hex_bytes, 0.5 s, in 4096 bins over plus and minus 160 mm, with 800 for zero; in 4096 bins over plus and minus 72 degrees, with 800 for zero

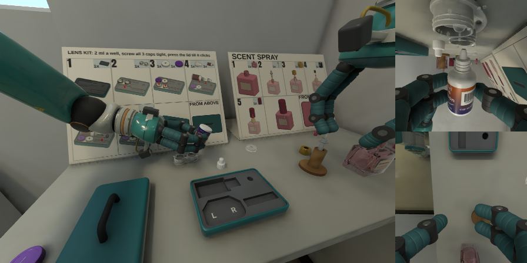R 228 86 181, 0 100 -1, -30 1 95, 32, tips 0 -25 145, 12 24 147, -12 24 147. L 3 150 283, 96 27 11, -11 0 99, 26, tips 0 22 145, 12 -21 146, -12 -21 146. Base. Head -14 26. Camera 216, 0 44 90, 100 0 0

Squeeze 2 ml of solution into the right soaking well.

800800800800800800BEA800800800800800800800800800800800800800800800E94800800800800800800800800800800800800800800
